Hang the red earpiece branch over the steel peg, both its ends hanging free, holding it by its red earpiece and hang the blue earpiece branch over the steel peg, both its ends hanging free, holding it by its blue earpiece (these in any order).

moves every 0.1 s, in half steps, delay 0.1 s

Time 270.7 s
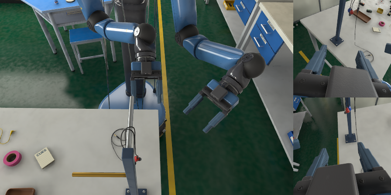C552 R503627338503551414400500497070e449619445 L538627320432550447439500579070e545619420

hold
hold
hold
hold
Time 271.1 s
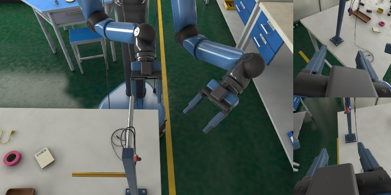C552 R503627338503551414400500497070e449619445 L538627320432550447439500579070e545619420

hold
hold
hold
hold
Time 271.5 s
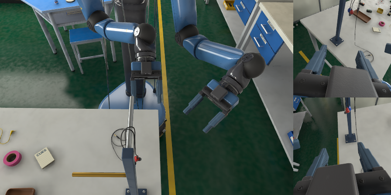C552 R503627338503551414400500497070e449619445 L538627320432550447439500579070e545619420

done
